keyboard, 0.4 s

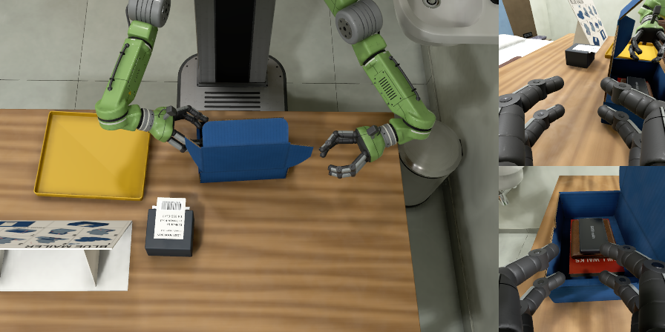R -73 1480 738, 88 47 3, 4 -2 -100, 44, tips 18 -32 147, 18 28 147, -18 28 146, -18 -28 145. L 268 1418 632, -91 21 -35, -35 4 93, 40, tips 18 28 146, 18 -28 147, -18 -28 146, -18 28 147. Base. Camera 2399, 4 92 40, 100 -4 0

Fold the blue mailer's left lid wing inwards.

R> a1 s1 middle 0 -2 1 L> a38 r5 s17 k1 q1 j2 x1
